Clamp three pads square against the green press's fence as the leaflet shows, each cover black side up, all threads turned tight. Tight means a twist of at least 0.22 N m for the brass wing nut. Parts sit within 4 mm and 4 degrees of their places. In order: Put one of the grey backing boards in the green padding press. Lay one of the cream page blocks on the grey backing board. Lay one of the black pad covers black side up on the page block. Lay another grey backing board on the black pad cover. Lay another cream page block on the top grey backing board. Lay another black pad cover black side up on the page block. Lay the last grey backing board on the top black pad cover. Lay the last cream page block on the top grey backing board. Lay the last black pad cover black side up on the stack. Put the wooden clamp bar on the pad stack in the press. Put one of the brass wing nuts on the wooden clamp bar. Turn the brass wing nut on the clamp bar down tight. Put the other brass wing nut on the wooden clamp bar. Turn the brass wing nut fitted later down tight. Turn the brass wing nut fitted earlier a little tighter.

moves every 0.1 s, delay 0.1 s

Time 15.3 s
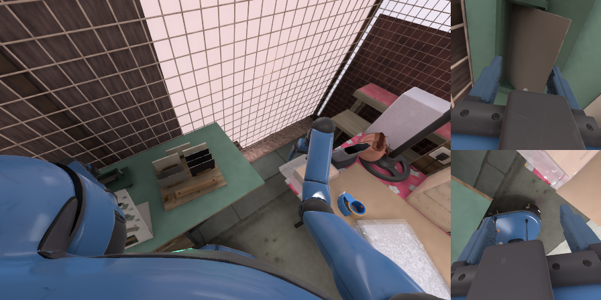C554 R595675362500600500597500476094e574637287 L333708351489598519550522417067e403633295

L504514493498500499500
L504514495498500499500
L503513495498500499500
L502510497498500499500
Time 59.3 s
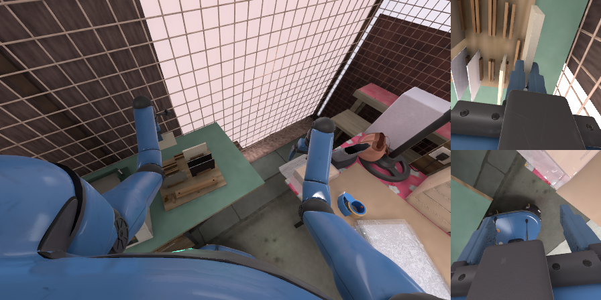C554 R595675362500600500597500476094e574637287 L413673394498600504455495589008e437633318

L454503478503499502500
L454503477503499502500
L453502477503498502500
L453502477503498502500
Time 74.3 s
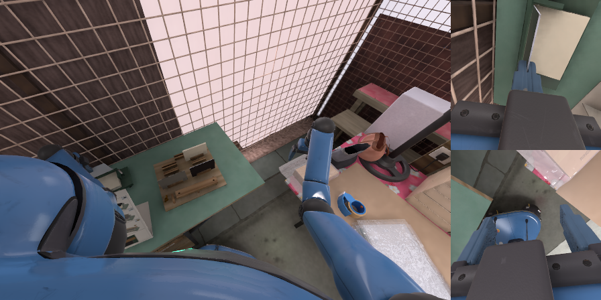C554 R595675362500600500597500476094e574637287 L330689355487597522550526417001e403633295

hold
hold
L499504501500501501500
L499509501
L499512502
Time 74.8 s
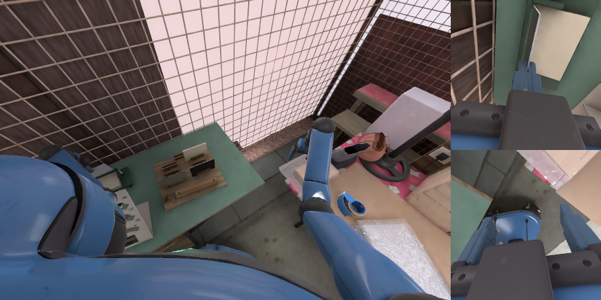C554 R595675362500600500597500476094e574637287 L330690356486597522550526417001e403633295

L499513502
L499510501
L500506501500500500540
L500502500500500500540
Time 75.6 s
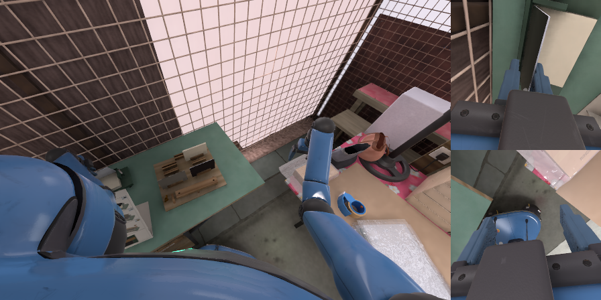C554 R595675362500600500597500476094e573637287 L330696357487597522549526417028e402631296

hold
hold
hold
hold
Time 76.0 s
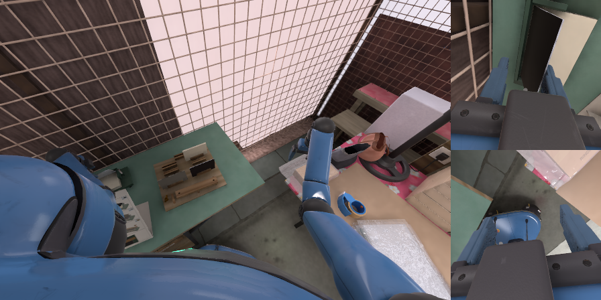C554 R595675362500600500597500476094e574637287 L330696357487597522549526417056e402631297

L500500499
L502503496
L504506493499500499500
L506509490498500498500
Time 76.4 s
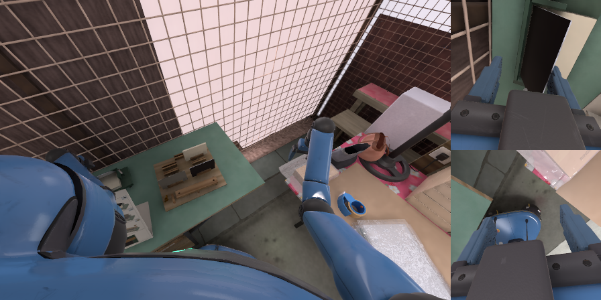C554 R595675362500600500597500476094e574637287 L330697356486597522549526417067e402632296

L507512488497500499500
L507514487497500499500
L507514489498500498500
L506514491498500499500
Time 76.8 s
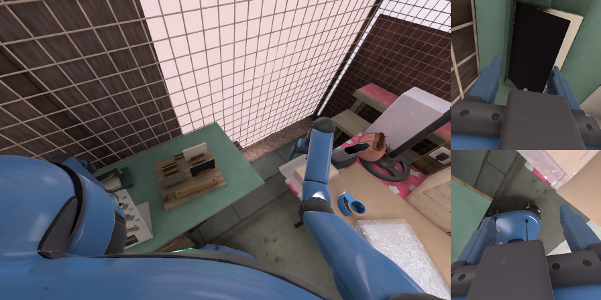C554 R595675362500600500597500476094e574637287 L333701352488597519550522416067e404634294

L504513493498500499500
L503514494498500499500
L502513495498500499500
L502511497
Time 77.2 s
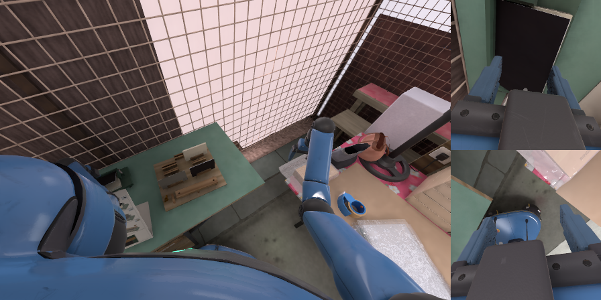C554 R595675362500600500597500476094e574637287 L335708348490598515550518415067e405635293

L501508498499500499500
L501508498
L501508498
L502506497
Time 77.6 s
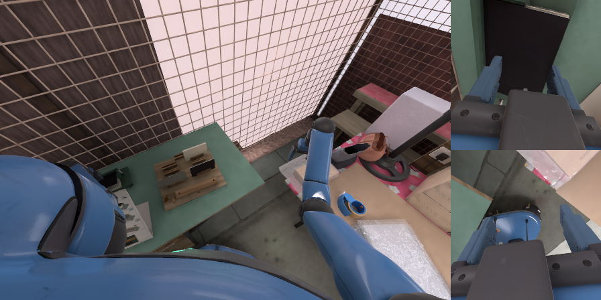C554 R595675362500600500597500476094e574637287 L336713347492599514550516415067e403634294

L503502496
L502499497
hold
hold
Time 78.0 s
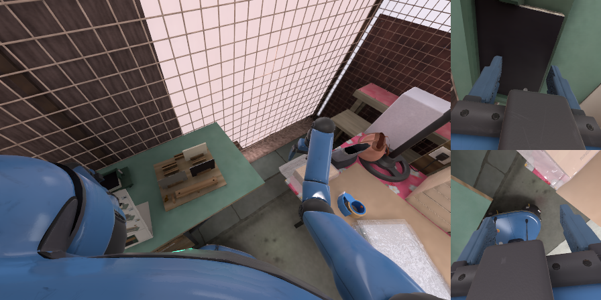C554 R595675362500600500597500476094e574637287 L337714345492599514550516415067e405635293

hold
L500495500
L500487500
L500477500
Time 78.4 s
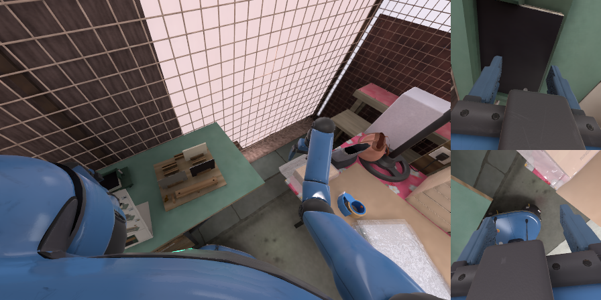C554 R595675362500600500597500476094e574637287 L337712345492599514550516415067e405635293

L502469500499500500467
L506466501
L513470501
L527482502499501499500
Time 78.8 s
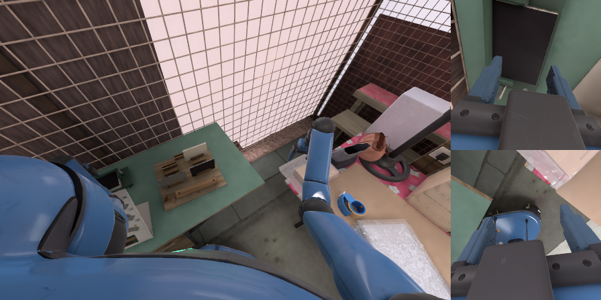C554 R595675362500600500597500476094e574637287 L338699346491599513550516415066e408638291

L540492504498501498500
L548497505498501498500
L550499505497502499500
L551500505497502499500
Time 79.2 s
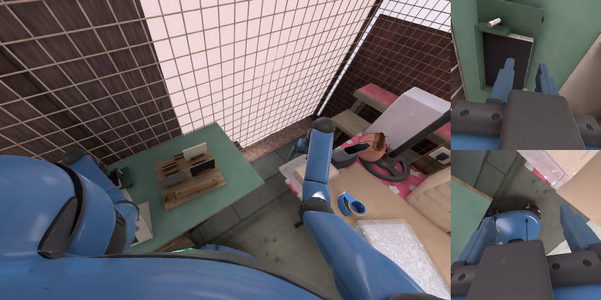C554 R595675362500600500597500476094e574637287 L354695347493599511550513414034e418645289

L551500505498501498500
L551500505498501498500
L550500505498502498500
L550500505498502498500
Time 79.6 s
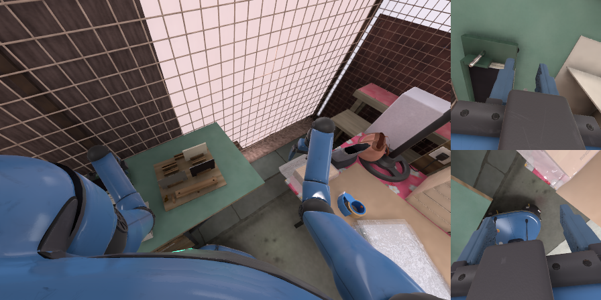C554 R595675362500600500597500476094e574637287 L379695350495600507547509412034e431650285

L551499506497501498500
L551499506497501498500
L550500505498502498500
L550500505498502498500
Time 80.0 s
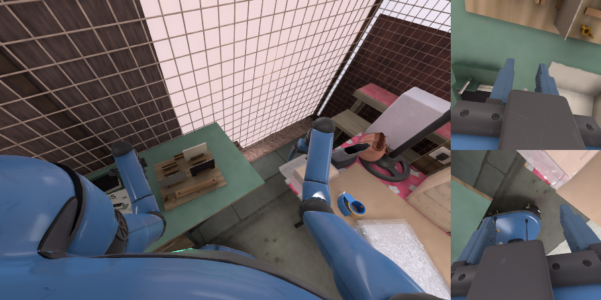C554 R595675362500600500597500476094e573637287 L399695352497600504546505411034e440653282

L550499505498501498500
L548499505498501498500
L543499504498501498500
L531499503
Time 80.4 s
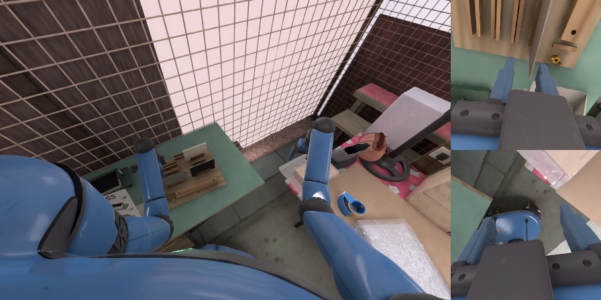C554 R595675362500600500597500476094e573637287 L423694354499600501544501410034e446655280

L519500502499501499500
L509500501
hold
hold
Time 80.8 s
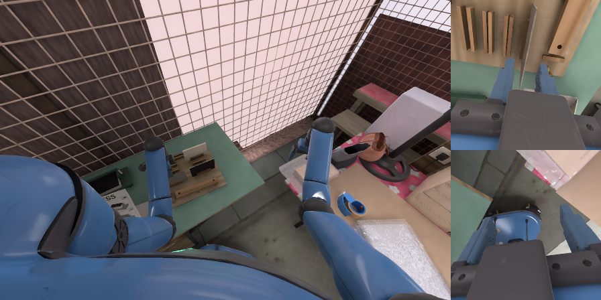C554 R595675362500600500597500476094e573637287 L430694355500600499543499410034e448655280

L500507500
L500515500501499500500
L500520499
L500521499
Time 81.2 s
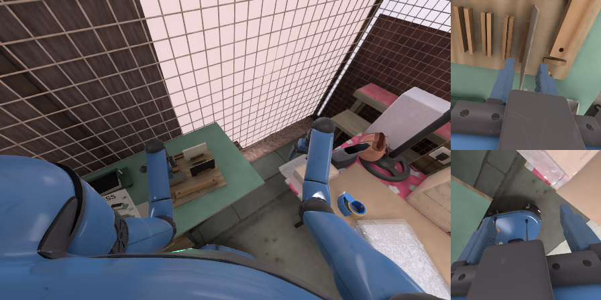C554 R595675362500600500597500476094e574637287 L430698355500600500544500410034e448655279

L500517500
L500511500
L500505500
hold
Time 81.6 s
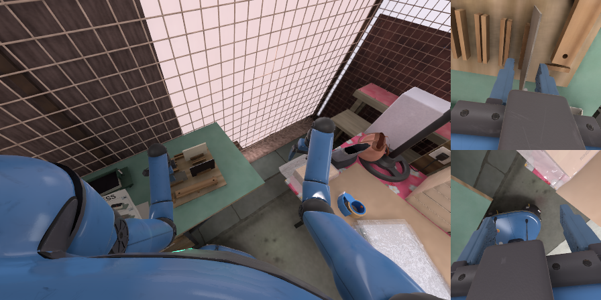C554 R595675362500600500597500476094e574637287 L430705355500600500544500410034e449655277

hold
L500499500500500500466
hold
hold
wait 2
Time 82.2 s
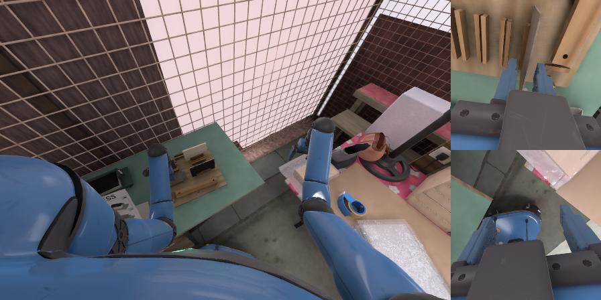C554 R595675362500600500597500476094e574637287 L430705355500600500544500410027e449655277

hold
hold
hold
L500494500
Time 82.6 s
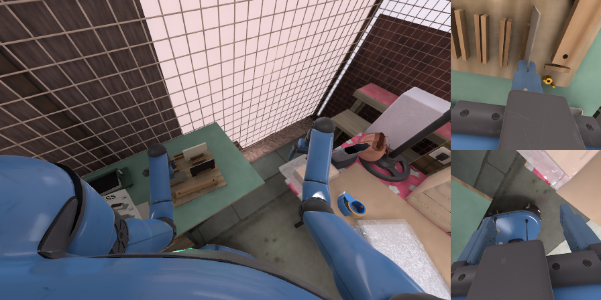C554 R595675362500600500597500476094e573637287 L430705355500600500544500410001e449655277

L500486500
L500474499
L499463500501500500500
L499458501506500501500
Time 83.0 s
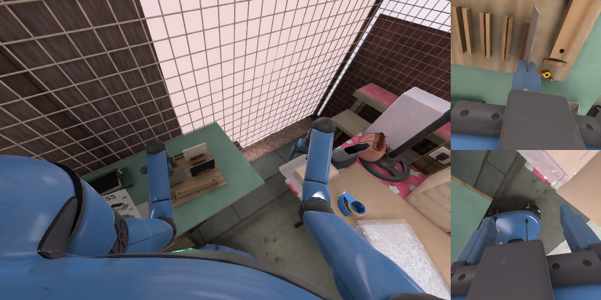C554 R595675362500600500597500476094e574637287 L430697355500600500544500410001e449655278

L499457503511500502500
L499457504513500503500
L497460507513500503500
L489474520508500502500
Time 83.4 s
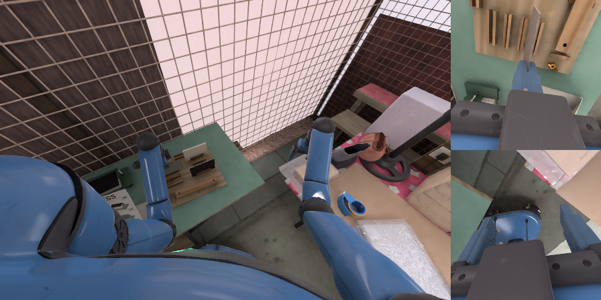C554 R595675362500600500597500476094e574637287 L430678357496598517544517412001e449655277

L481488534501499501500
L477498542495499500500
L476502546492499499500
L475502546490499498500
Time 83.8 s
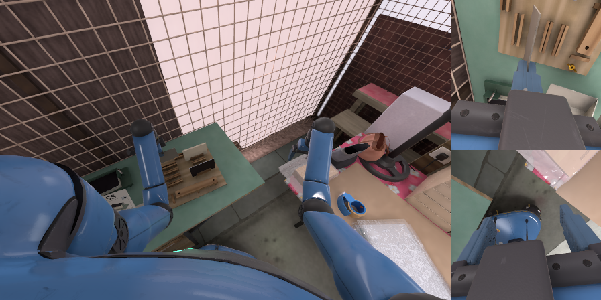C554 R595675362500600500597500476094e573637288 L423673369495598518544518412001e444651290

L475501544491499498500
L475500545496499500500
L475500546
L473501542502499502500
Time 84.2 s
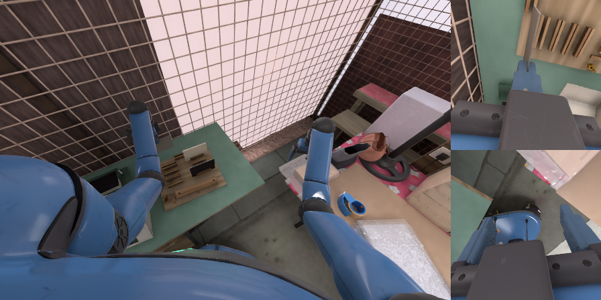C554 R595675362500600500597500476094e574637287 L411674392497600506546506411001e436637313

L471501535503499502500
L469502523504499502500
L467502510504499502500
L463502494503499502500
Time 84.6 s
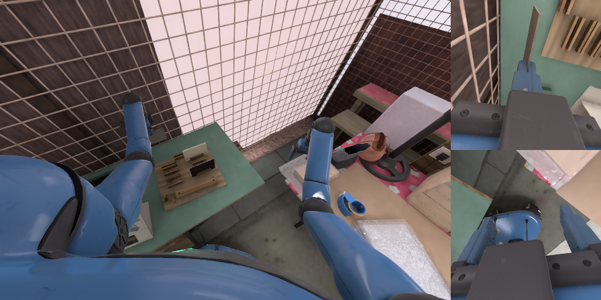C554 R595675361500600500597500476094e573637287 L397675405495599509547510412001e429624325

L461502481503499501500
L460503472503499501500
L459503467503499502500
L459503466503499502500
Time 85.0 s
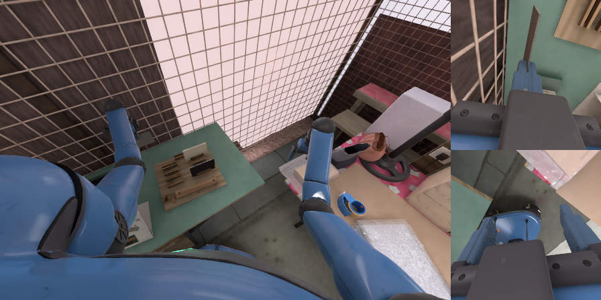C554 R595675362500600500597500476094e574637287 L380676397493599513548515413001e422626320

L459503466
L459503466502499501500
L458503466503499502500
L458503465
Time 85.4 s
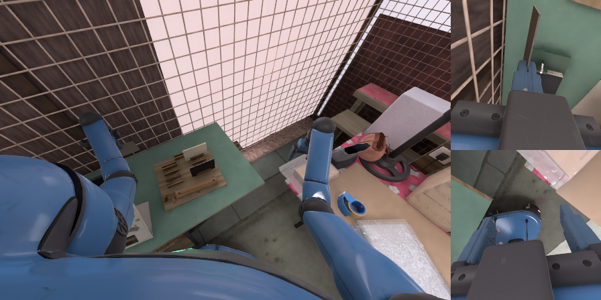C554 R595675362500600500597500476094e574637287 L361677381491598517549519415001e416631310

L459503465502499501500
L459502466503499502500
L459503466502499502500
L462505469502499501500
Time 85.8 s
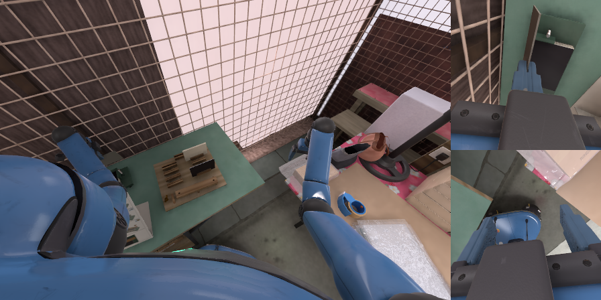C554 R595675362500600500597500476094e574637287 L343679366488597521549524416001e409633301

L467508473502499501500
L479515482
L490522491
L497520497
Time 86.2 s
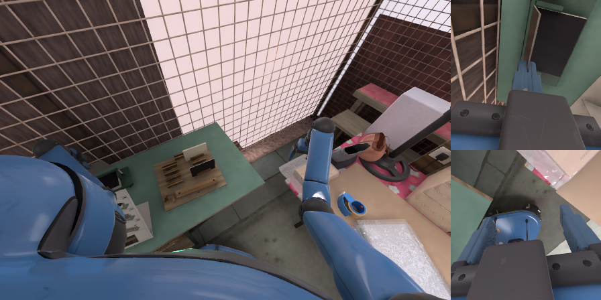C554 R595675362500600500597500476094e574637288 L331684356488597522550526417001e403632296

L500514499
L501507500
hold
hold
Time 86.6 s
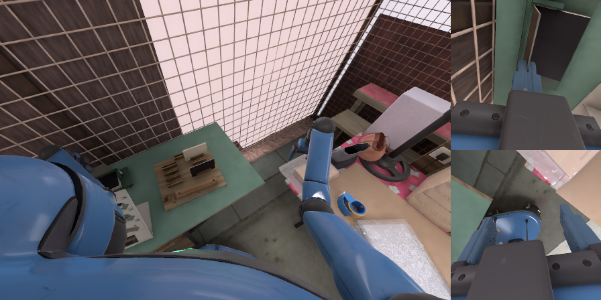C554 R595675362500600500597500476094e574637287 L330690356487597522550526417001e402632295

hold
L500504501
L501508501500500501500
L500510502
L499511502
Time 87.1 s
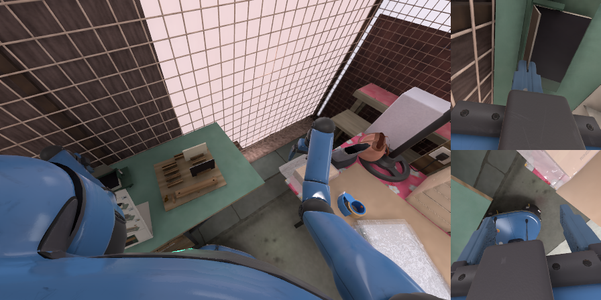C554 R595675362500600500597500476094e574637287 L330691356487597522550526417001e403632296

L499508501
L500505500500500500540
L500502500500500500540
L500500500500500500540
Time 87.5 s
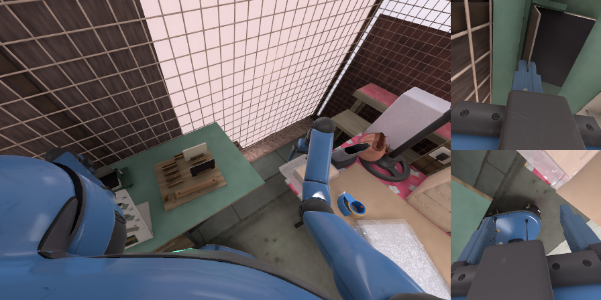C554 R595675362500600500597500476094e574637287 L330695357486597522550526417001e402632296

L500499500500500500540
L500499500500500500540
L500500500500500500540
L500500500500500500535
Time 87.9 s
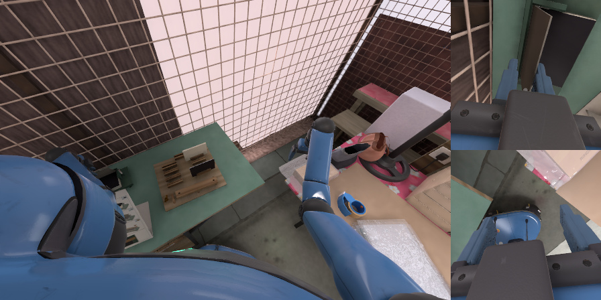C554 R595675362500600500597500476094e573637287 L330695357487597522549526417032e402631296

hold
hold
hold
L500500499
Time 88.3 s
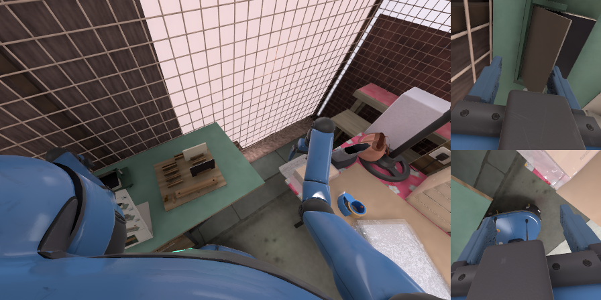C554 R595675362500600500597500476094e574637287 L330696357487597522549526417067e402631296

L501503496
L502506492499500499500
L505510489498500499500
L507512487498500499500
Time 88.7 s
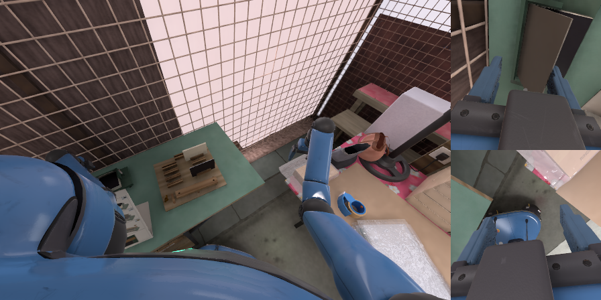C554 R595675362500600500597500476094e574637287 L331697354487597521550525417067e402632296

L507513488498500498500
L506514489498500498500
L506514491498500499500
L505514493498500499500
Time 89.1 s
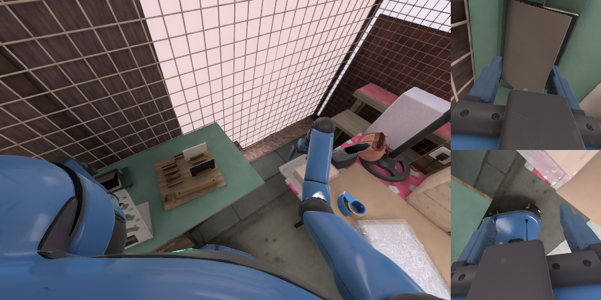C554 R595675362500600500597500476094e573637287 L334704349490598518550521416067e404635293

L504514495498500499500
L502513495498500499500
L502511496498500499500
L501508498
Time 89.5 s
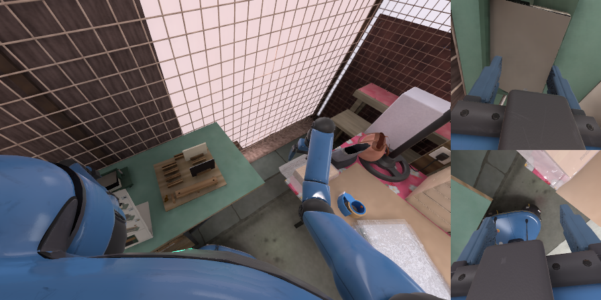C554 R595675362500600500597500476094e574637287 L335710347491598515551517415067e404635293

L501508499499500500500
L501508498
L502505497
L503502496
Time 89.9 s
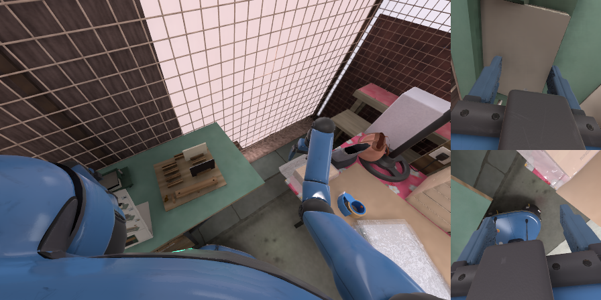C554 R595675362500600500597500476094e574637287 L336713346491599514551516415067e404634294

L502500497
hold
hold
hold
L500494500
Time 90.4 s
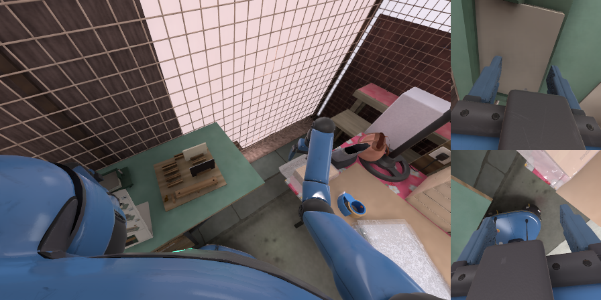C554 R595675362500600500597500476094e573637287 L336714345491599514551516415067e405636293

L500486500
L500476499
L501467500500500499474
L506466503
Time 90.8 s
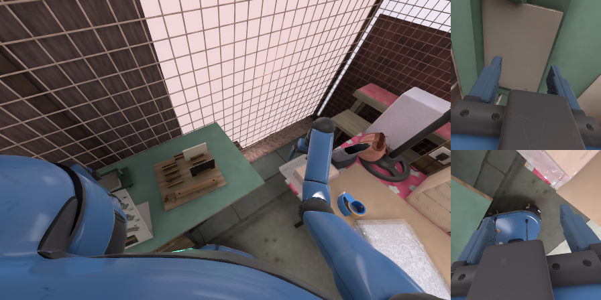C554 R595675362500600500597500476094e574637287 L336708345491599514551516415067e406637292

L515472507
L529484514498501499500
L540493520
L545498522498501499500
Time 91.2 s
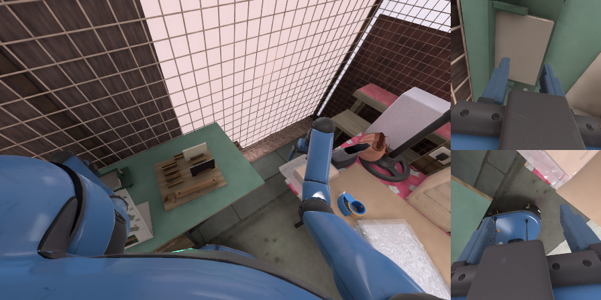C554 R595675362500600500597500476094e574637288 L341696347492599514551516415046e411640292

L546499522498501499500
L547499523
L547500522499501498500
L546500522498501498500
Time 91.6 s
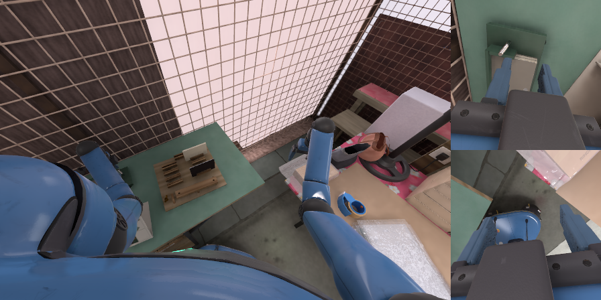C554 R595675362500600500597500476094e573637287 L364695358493599511549513414041e421644293

L546499523498501499500
L546499522499501499500
L546499522499501498500
L547499522498501498500
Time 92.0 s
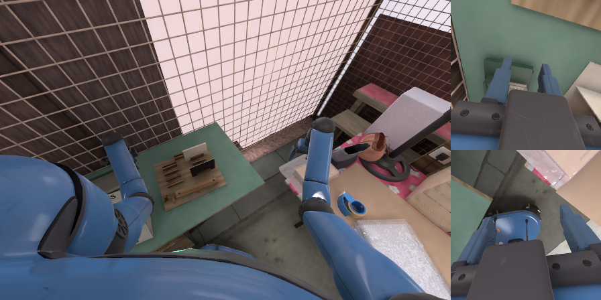C554 R595675362500600500597500476094e574637287 L385695368495600508548510413041e430646296

L547499523498501499500
L546499523499501499500
L546499522499502498500
L546499522
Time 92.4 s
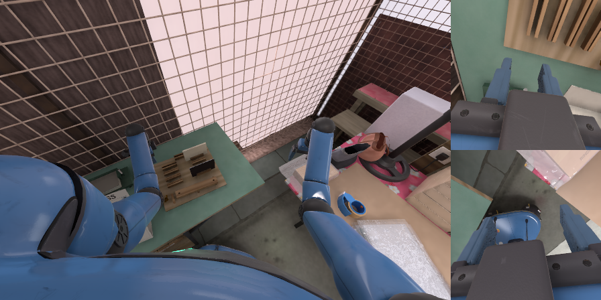C554 R595675362500600500597500476094e574637287 L405695379496600506547507412041e436645301

L546498522499501499500
L546498522498501499500
L546498523498501499500
L546499522499501499500
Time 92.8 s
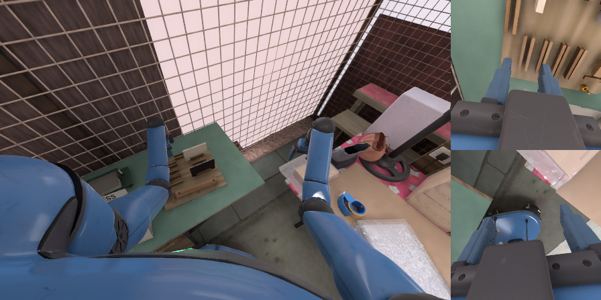C554 R595675362500600500597500476094e574637287 L424694387498600504546504411041e443642309

L546499522499501498500
L544499521499501498500
L540498519499501499500
L530498514
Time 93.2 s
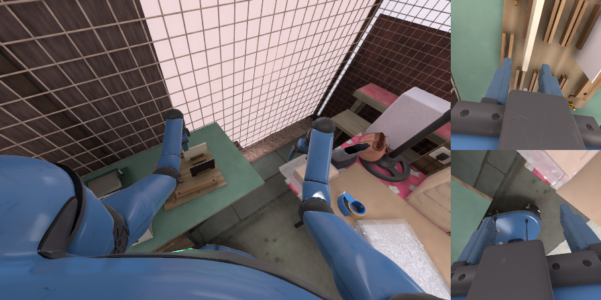C554 R595675362500600500597500476094e573637287 L446694398500600501544501410041e450635318

L518499509
L508499504500500499500
hold
hold
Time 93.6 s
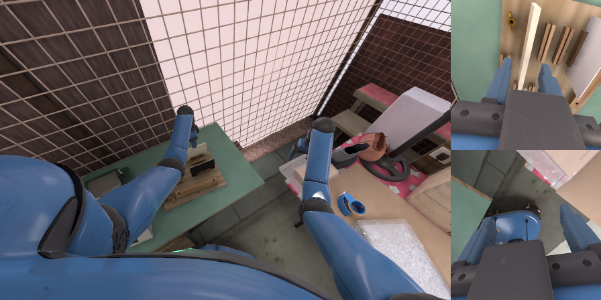C554 R595675362500600500597500476094e573637287 L456694403500600500544500410041e454631323

hold
L500507499
L501515499500501500500
L501521499
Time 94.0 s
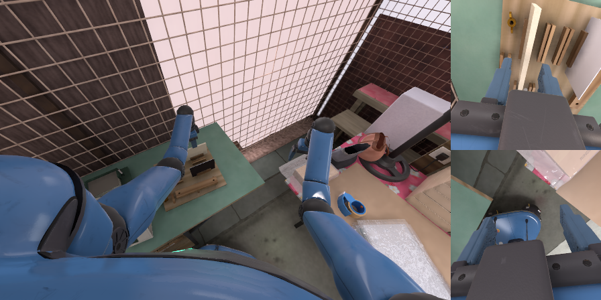C554 R595675362500600500597500476094e574637287 L456694403501600500544500410041e454631323

L501523500
L500519500
L500512499
L500505499
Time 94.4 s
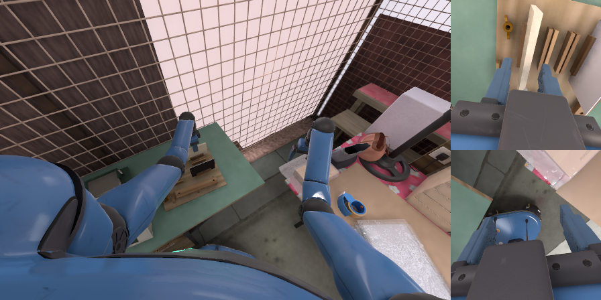C554 R595675362500600500597500476094e574637287 L456704403501600500543499410041e454629324

L500501500
hold
L500499500500500501460
hold
